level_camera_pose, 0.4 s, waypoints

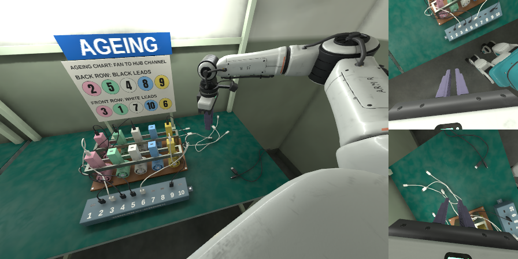R 69 386 463, 8 99 10, -34 12 -93, 28. L -384 226 -13, 0 100 0, 100 0 -4, 14. Base. Head -31 42. Camera 567, 0 67 74, 100 0 0
R517597366508599510466512407028 L404557247500600500600500496014 B500500500 E500500

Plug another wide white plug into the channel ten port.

R518603375524596515417528452028
